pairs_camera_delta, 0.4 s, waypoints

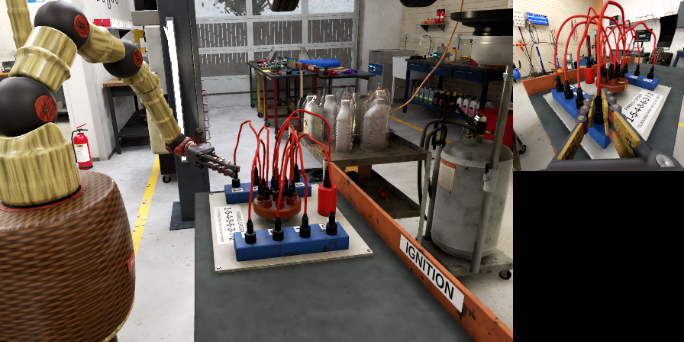R -81 -7 1317, 79 35 -50, -60 27 -76, 14. Base. Camera 548, -4 -94 -34

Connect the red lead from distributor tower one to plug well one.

position x=-1 y=+18 z=+2 rotation rx=+1.2 ry=-0.7 rz=+1.8 grip=-14 | base forward=+0 left=+0 turn_left=+0.0
